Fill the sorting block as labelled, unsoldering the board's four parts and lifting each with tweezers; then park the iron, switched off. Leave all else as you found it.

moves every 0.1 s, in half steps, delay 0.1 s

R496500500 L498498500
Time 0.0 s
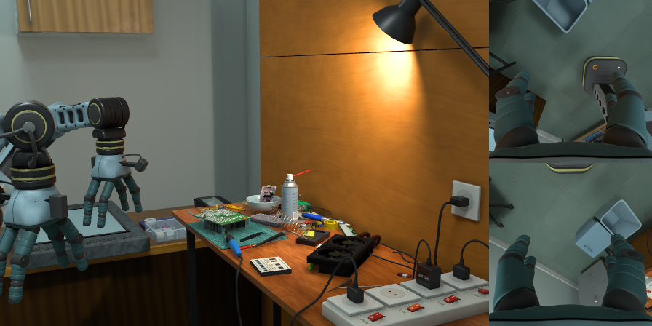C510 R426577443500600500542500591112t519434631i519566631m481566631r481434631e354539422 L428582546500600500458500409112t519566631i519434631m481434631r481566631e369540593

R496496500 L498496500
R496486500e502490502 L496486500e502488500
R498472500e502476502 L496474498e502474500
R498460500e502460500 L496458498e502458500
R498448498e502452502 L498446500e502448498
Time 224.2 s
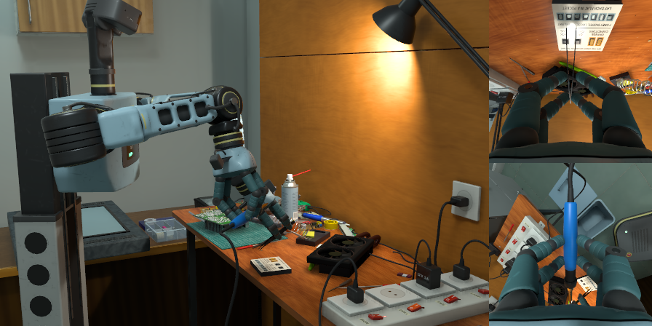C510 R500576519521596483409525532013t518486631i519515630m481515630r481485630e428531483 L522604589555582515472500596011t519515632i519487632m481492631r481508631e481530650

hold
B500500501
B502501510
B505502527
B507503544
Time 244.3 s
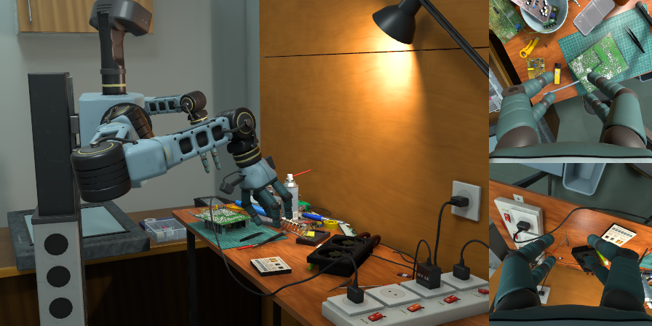C510 R516584544536593510441515579046t519469631i519532631m481531631r481469631e437548492 L473585708526597501508499400046t519531631i519469631m481468631r481531631e390540741

hold
hold
hold
hold
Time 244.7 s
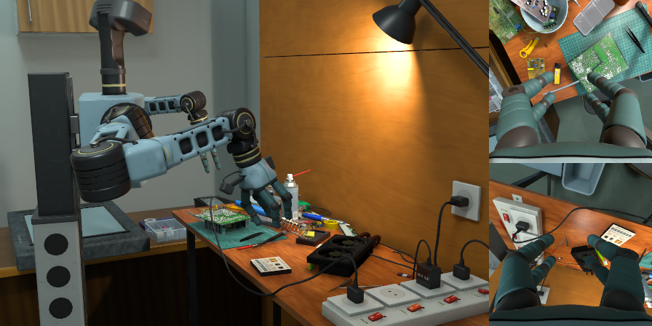C510 R515584544536593510441514579046t519469631i519532631m481531631r481469631e437548492 L473585708526597501508499400046t519531631i519469631m481468631r481531631e390540741

hold
hold
hold
hold
hold
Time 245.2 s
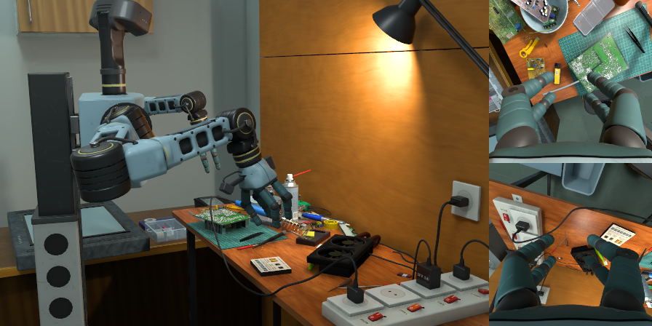C510 R515584544536593510441514579046t519469631i519532631m481531631r481469631e437548492 L473585708526597501508499400046t519531631i519469631m481468631r481531631e390540741

done
